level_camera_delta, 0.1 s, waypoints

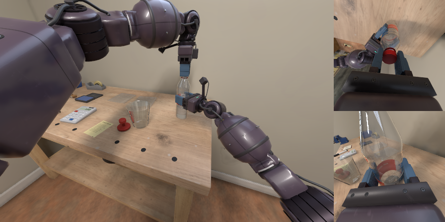R 76 226 525, -67 1 75, 75 0 67, 55. L 80 106 522, 2 100 -3, 25 2 97, 31. Camera 339, 0 50 87, 100 0 0

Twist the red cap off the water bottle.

R500500499500500500495 L501497501499461502469
